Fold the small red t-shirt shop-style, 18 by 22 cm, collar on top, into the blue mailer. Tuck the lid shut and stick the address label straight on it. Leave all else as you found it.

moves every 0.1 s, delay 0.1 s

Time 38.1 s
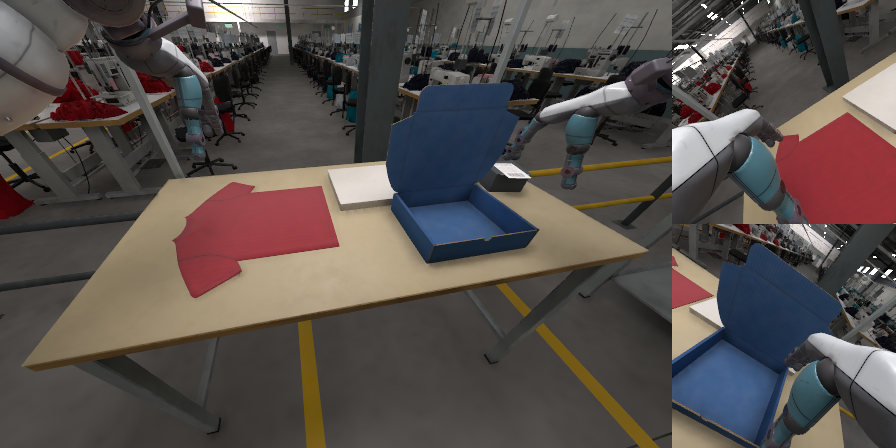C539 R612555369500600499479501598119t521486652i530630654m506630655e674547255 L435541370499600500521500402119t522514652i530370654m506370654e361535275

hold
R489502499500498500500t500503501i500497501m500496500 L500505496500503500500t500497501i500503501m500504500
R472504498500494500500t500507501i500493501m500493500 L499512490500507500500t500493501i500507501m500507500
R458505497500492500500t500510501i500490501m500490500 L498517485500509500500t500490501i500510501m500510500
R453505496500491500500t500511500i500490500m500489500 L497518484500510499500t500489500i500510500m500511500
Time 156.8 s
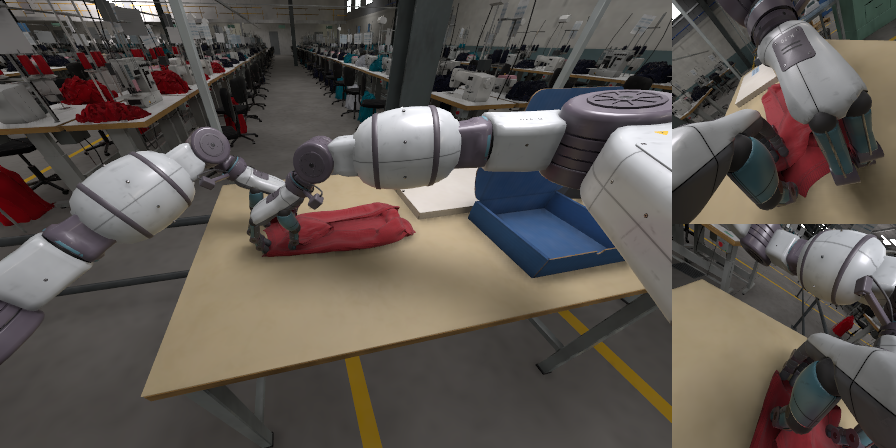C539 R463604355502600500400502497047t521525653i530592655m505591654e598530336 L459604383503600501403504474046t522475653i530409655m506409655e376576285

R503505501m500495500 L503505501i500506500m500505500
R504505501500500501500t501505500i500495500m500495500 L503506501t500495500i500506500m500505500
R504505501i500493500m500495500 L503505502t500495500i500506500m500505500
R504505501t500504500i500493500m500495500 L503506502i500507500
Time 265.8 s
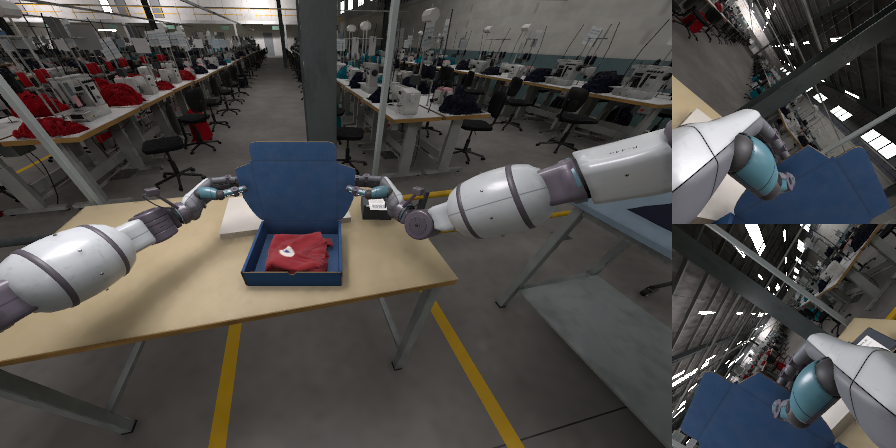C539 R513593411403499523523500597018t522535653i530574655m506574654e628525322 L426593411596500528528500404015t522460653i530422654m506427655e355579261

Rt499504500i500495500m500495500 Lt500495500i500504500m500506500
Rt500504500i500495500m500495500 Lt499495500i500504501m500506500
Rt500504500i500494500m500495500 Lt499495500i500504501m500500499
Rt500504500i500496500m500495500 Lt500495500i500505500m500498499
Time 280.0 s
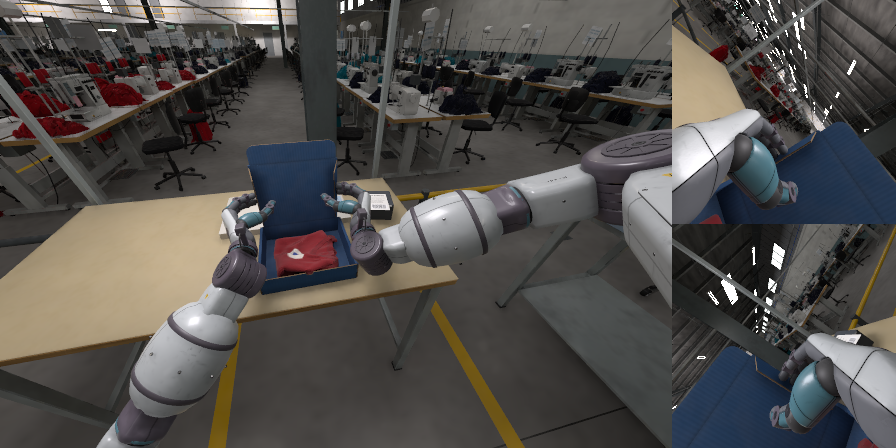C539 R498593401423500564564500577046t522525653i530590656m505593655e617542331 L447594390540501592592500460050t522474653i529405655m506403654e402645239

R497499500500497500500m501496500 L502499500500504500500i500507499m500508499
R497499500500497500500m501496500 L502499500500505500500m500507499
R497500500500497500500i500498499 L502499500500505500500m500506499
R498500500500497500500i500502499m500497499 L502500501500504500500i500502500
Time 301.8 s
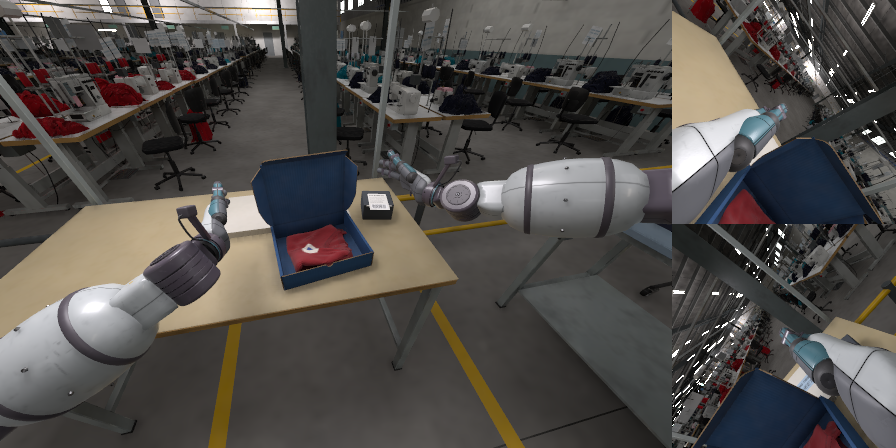C539 R526581402402511518519518596035t574628591i538678619m506689627e653532298 L450583374563511577578483440035t572372592i537323619m506311626e359606240

R480501504500502499500t499500501i500500499 L510499516499498500500e521519516
R480501505 L510499516e517511518
R480501504500502500500i500499500 L510498516500498500500e514507518
R481500504501503500500t500500499 L510497516
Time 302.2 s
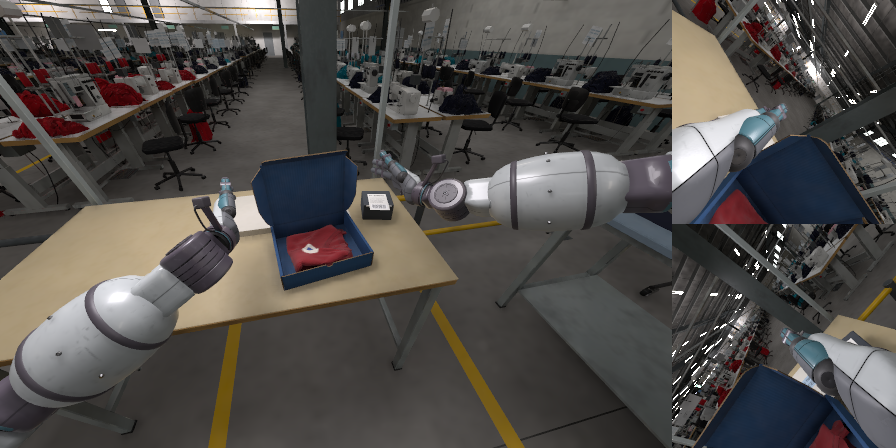C539 R519581404403511519521518596035t573628592i538677619m506689626e648528304 L454583379561512578579482441035t572372592i537323619m506310626e366613246

R481500503t501500500 L510497516
R481501503500502499500t499500500i500501500 L509499515500498500500
R485501501i500501500 L509499510
R490500499t499500500 L508499505
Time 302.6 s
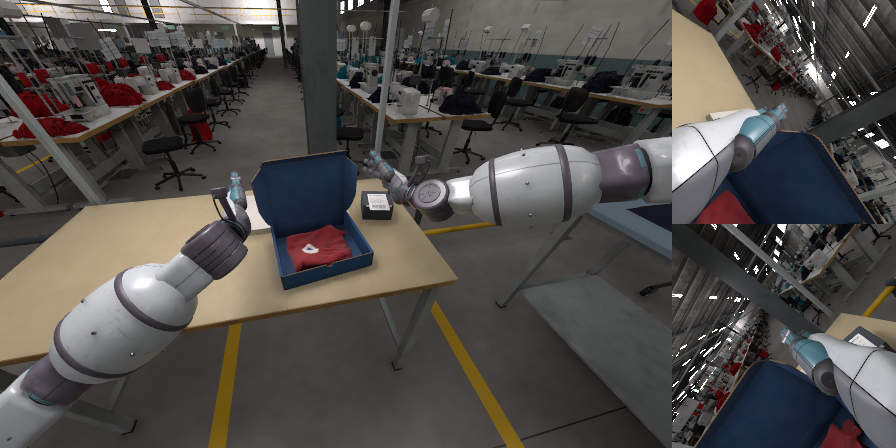C539 R511582405403512522524517596035t573628592i538677619m506689626e640524311 L458582386560512579580482442035t572372592i537323619m506310626e372615254

R494500497e497501503 L507500502
R494499497 L507499501
R493500497 L507500502e503499506
R493500497 L507500502
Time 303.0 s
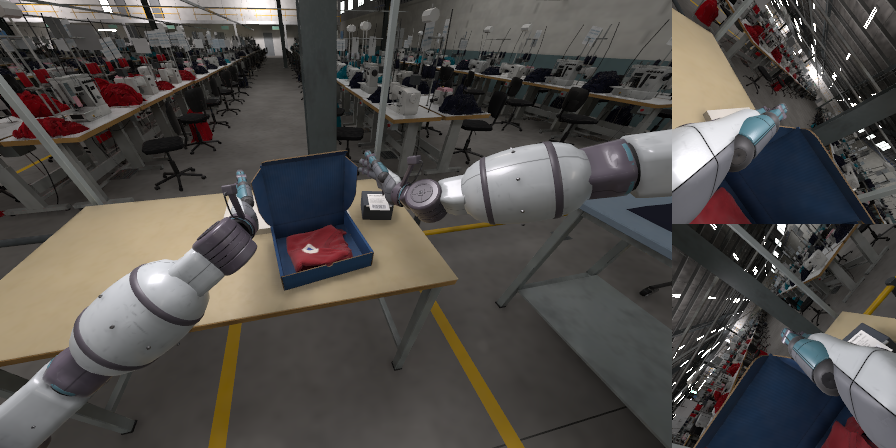C539 R507582405403512523525517595035t572628592i538678619m506689626e638523313 L461582388559512580580482443035t572372592i537323619m506310626e375616257

R494500497 L506501501
R496500497 L505500500
R497500496 L505500499
R497500496 L505500499
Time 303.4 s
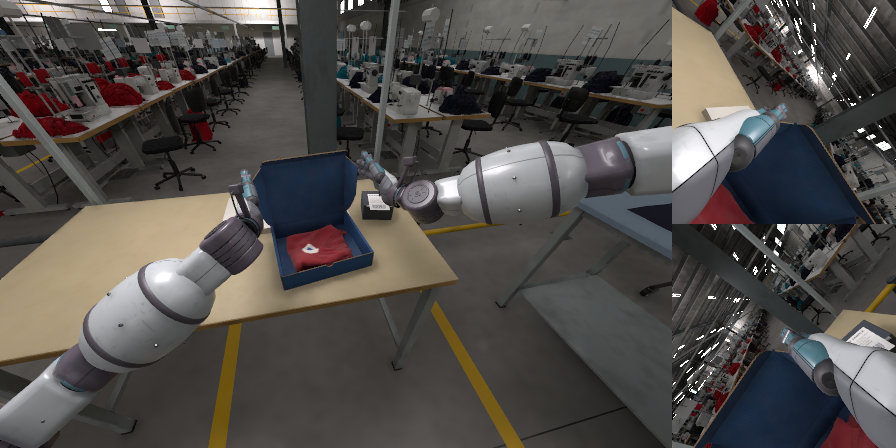C539 R505582403403512523525517595035t572628592i538678620m506689626e637522314 L464582388559512580580482443035t572372592i537323619m506310626e377617258

R497500496 L505501499
R497500497 L504500499
R497500497 L504500499
R497500496 L505500499
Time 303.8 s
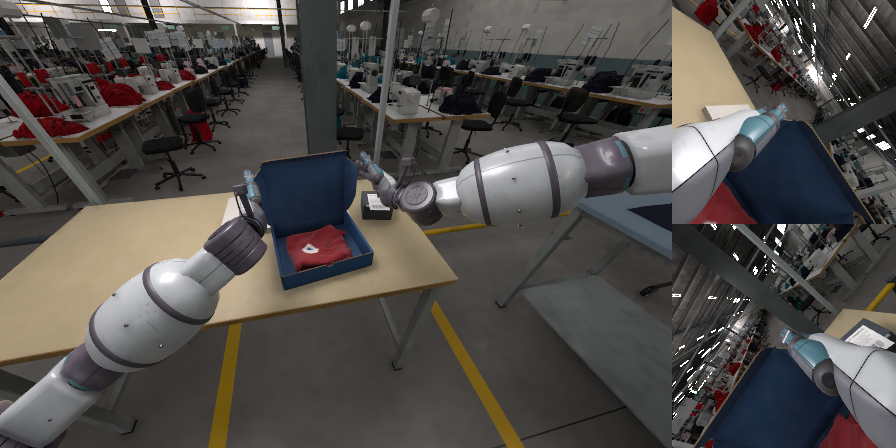C539 R504582402403512523525517595035t572628592i538678620m506689626e636521315 L465582388559512580580482443035t572372592i537323619m506310626e378618259

R497500496 L505500499
R496500497 L505500500
R496500498 L505500501
R496500498 L505500501
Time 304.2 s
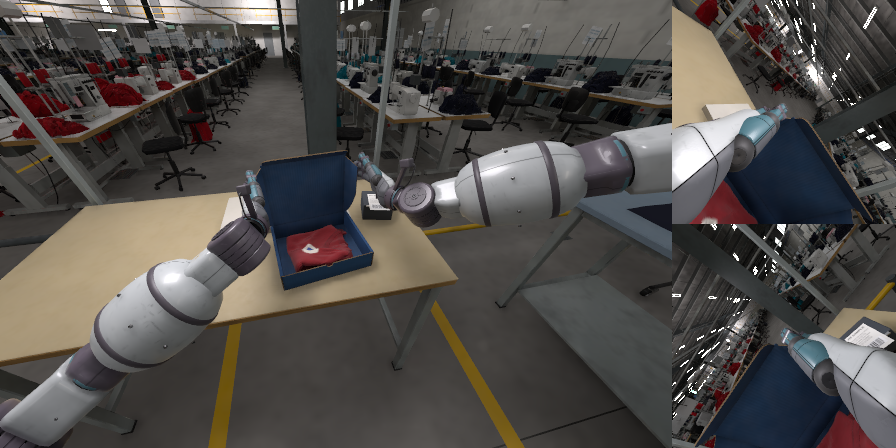C539 R503582400403512523525517595035t572628592i538678619m506689626e635521315 L467582388559512580580482443035t572372592i537323619m506310626e380618260

R496500498 L505500500
R496500497i500501498 L504500500i501500501
R496500497 L504501500
R497500498i500500499 L504501500e500498503
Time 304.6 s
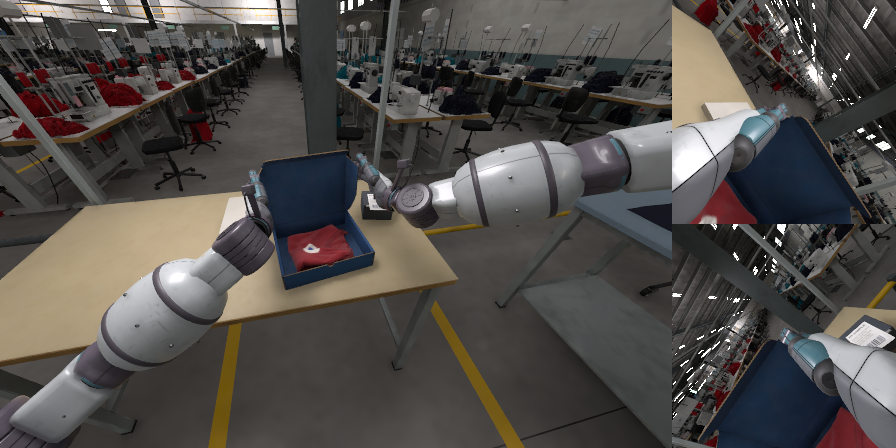C539 R501582399403512523525517595036t572628592i538678619m506689626e634520316 L469582388559512580580482443035t572372592i537322619m506310626e381619261

R498500499i500499501 L504500500i500499499e499497503
Li500500499e499498502
Ri500498502 Li499500500
L500500501i499500500
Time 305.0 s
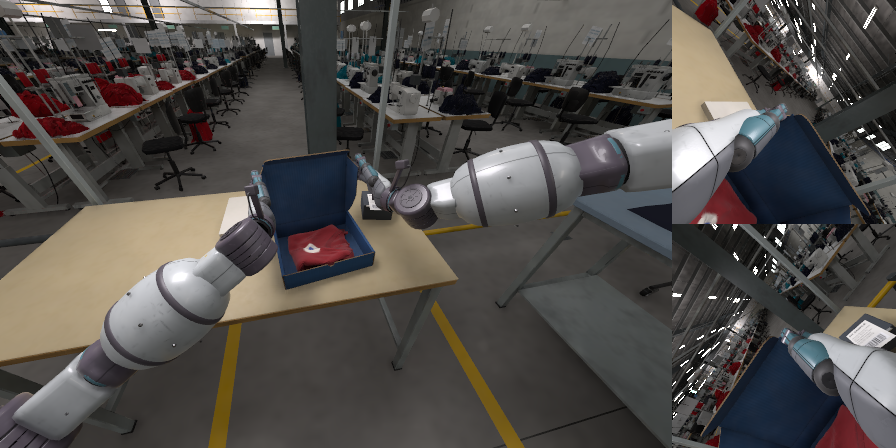C539 R500582399403512523525517595036t572628592i538678618m506689626e634520316 L470582388559512580580483443036t572372592i538321618m506310626e381619262

Ri500499502 Li499501501
Ri500498502 Li500501500
Ri500499502 L500500500i500501500
Ri500500501 Li500502501
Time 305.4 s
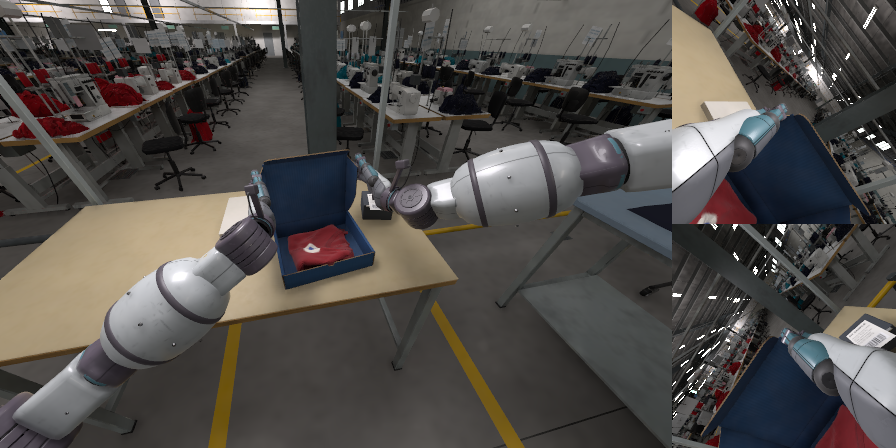C539 R500582399403512523525517595035t572628592i538677620m506689626e634520316 L470582388559512580580483443035t572372592i537322619m506310626e381619262

Li500502503
Ri500501499 Li500502503
Ri499497503 Li500503503
Ri500500499 Li500501501
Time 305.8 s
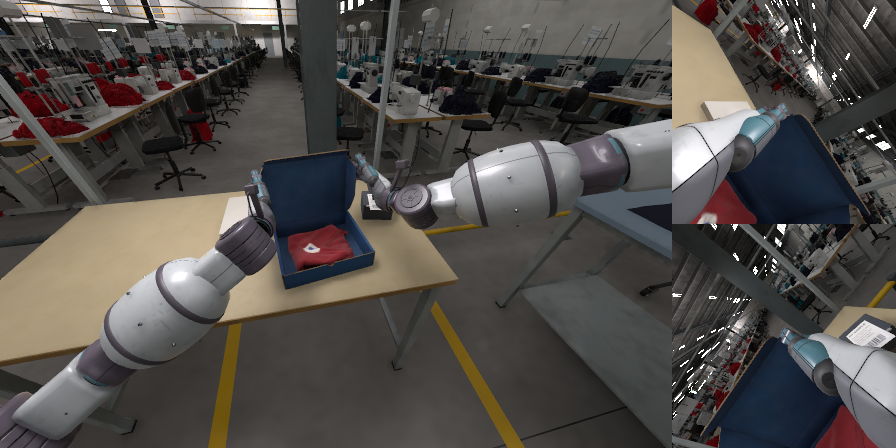C539 R500582399403512523525517595035t572628592i538677620m506689626e634520316 L470582388559512580580482443035t572372592i538323620m506310626e381619262

hold
Ri500504494 Li500501501
Ri500504494 Li500500501
R499500500i500504494 L501500501
R497500500500501500500i501504493 L503500502i500499500
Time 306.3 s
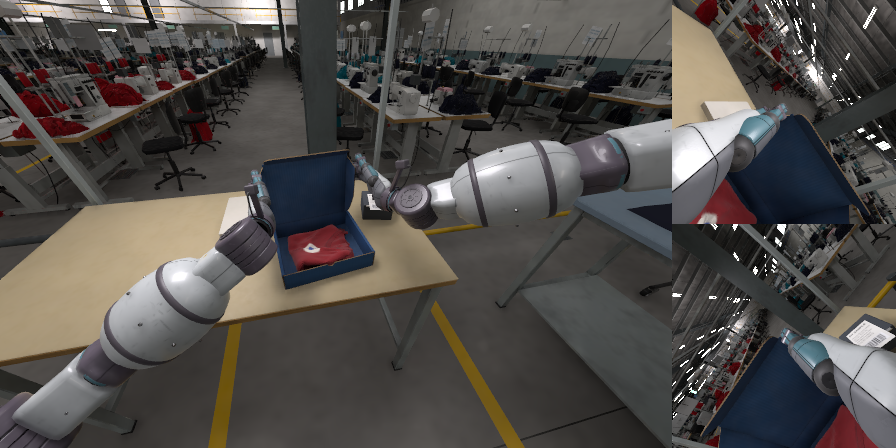C539 R500582399403512523525517595034t572628592i537675623m506689626e634520316 L470582388559512580580482443034t572372592i537324621m506310626e381619262

R496500500i501503493 L504500503500499501500i500500499
R496501499500501500500i501503493 L504501503i500501500
R496501499500501500500 L504501503
R496500499500502500500i500500501 L504500502500499500500i500499499
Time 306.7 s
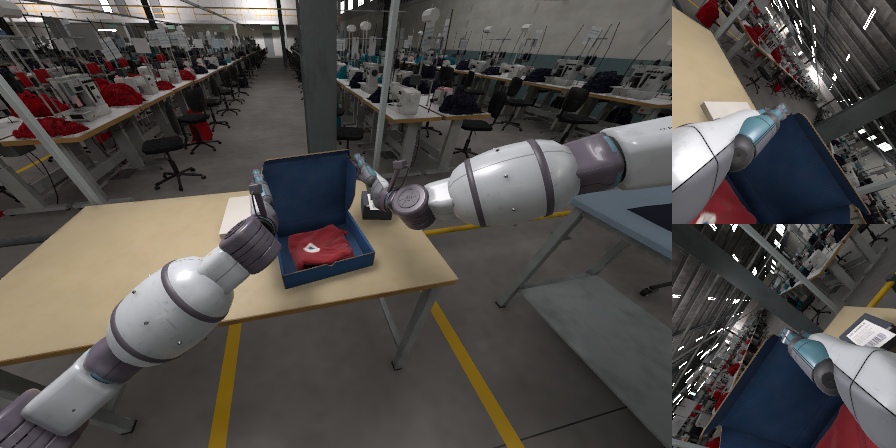C539 R499582399404512524526517595035t572628592i538677618m506689626e633519317 L472582389558512580581483444035t572372592i537323620m506310626e383619263

R495500499i500498504 L504500502i500500501
R495500500500501500500i500497505 L504500502500499500500
R496500500500501500500i500500501 L504501503i500501501
R496500500500501500500i500500501 L505501503500499500500
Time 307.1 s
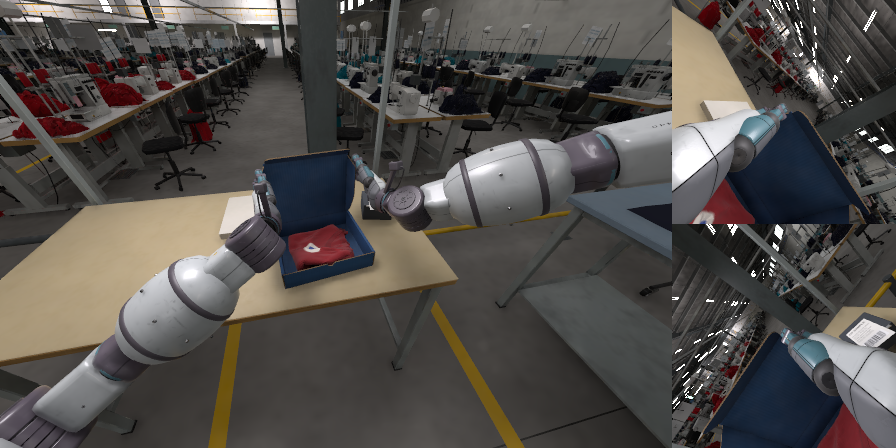C539 R497582398404512526528517594035t572628592i538677619m506689626e630518319 L473582390557512581582483445035t572372592i538322619m506310626e385620265

R496501499500501500500 L504501503
R495501500500501500500i499498502 L504500502500499501500
L503500502i500501501
Ri499497503
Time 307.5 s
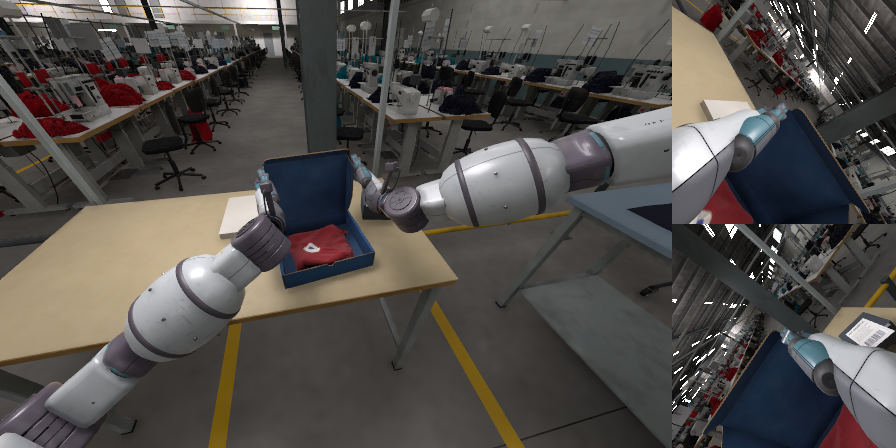C539 R496582398405512528530517594036t572628592i538679618m506690626e628517320 L474582391555512582583484447035t572372592i538322619m506310626e387621266

Li500501502
Ri499497504
R499500499
Li500501501
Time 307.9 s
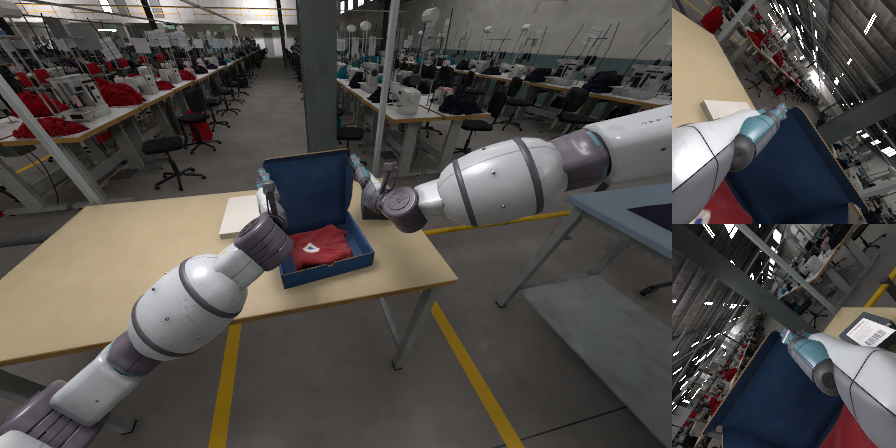C539 R496582398405512529530517594036t572628592i538678618m506690626e628517320 L475582391555513583583484447036t572372592i537322619m506310626e388621267

Li500502502
Ri499497504
hold
R499500500 L501500501i501501501
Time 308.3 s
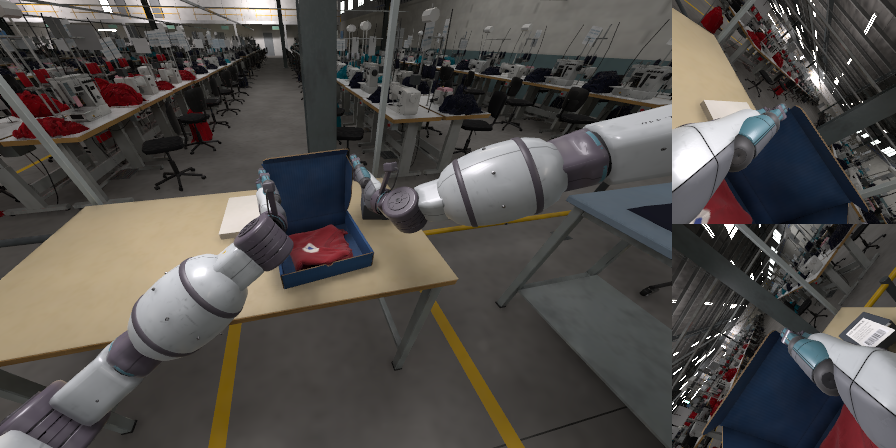C539 R496582398405512529531517594036t572628592i538678619m506689626e628517320 L475582391555513583583484447035t572372592i537323619m506310626e388621267

R498500500i499498502 L502500501
R497500500i499499501 L503500501499501499500
R496500500i499498502 L503500501
Ri499497503 L503500501i500502503
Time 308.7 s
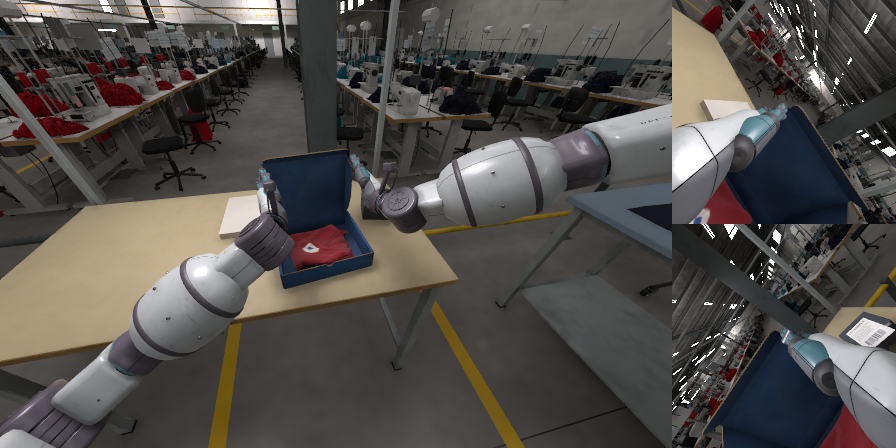C539 R495582398405512529531516594036t572628592i538678618m506690626e628517320 L475582391555513582583483447036t572372592i538322618m506310626e389621267

Ri499496504 Li500503504
R498501499i499495505
Li499504504m500501501
Li499504504
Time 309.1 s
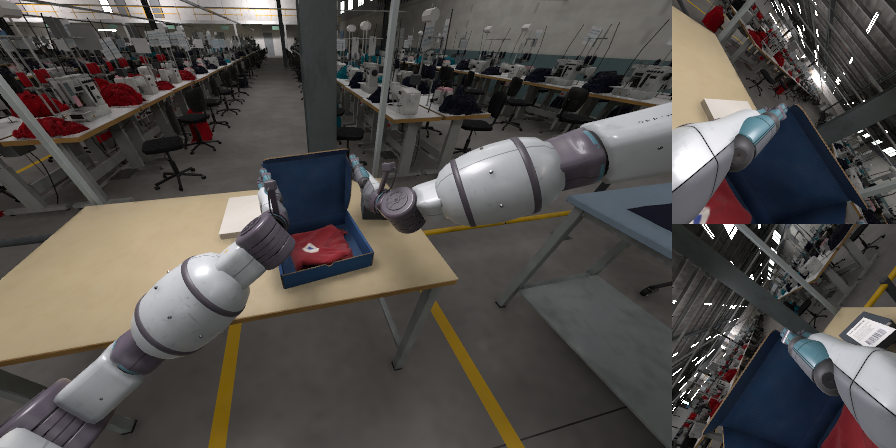C539 R495582398405512529531516594036t572628592i538678618m506690625e627517321 L475582391555513583583483447036t572372592i538321618m506310625e389621267

Ri499495506 L501501501500501500500
hold
Ri499495507 Li499504505
hold
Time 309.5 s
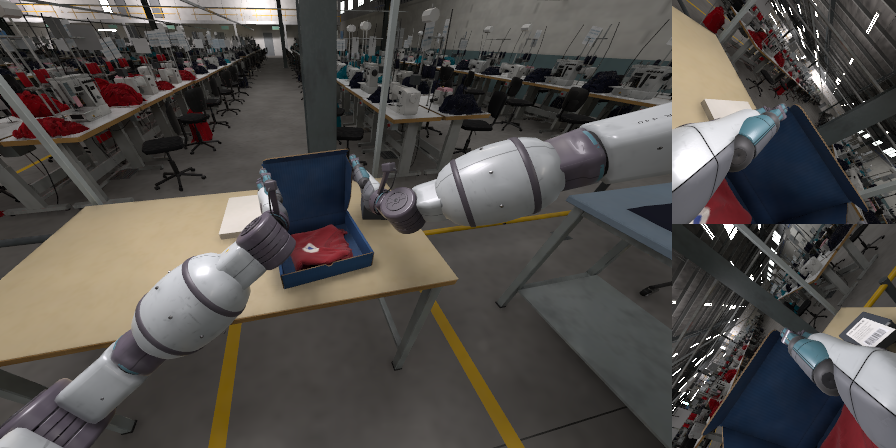C539 R495582398405512530531516594036t572628592i537678618m506690625e627517321 L475582391555513583583483448036t572372592i538322618m506310625e389621267

R498501498 L502501499m500501501
R498501495i499496505 L502502496i499505505
R498501492i499495505 L503502494501502500500e495499496
R498502491i499495505 L503502493i499505505
